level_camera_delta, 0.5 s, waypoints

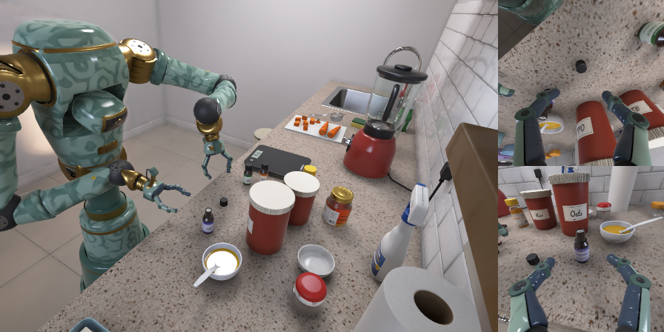R -132 446 506, 93 23 -28, -29 0 -96, 55, tips 0 -33 96, 0 33 97. L -46 416 600, 21 97 -15, 88 -12 46, 45, tips 0 28 97, 0 -28 97. Camera 520, 5 54 84, 100 -9 0

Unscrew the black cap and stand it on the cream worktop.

R491487503500500500501t500500500i500500500 L494481504494500492500t500500500i500500500
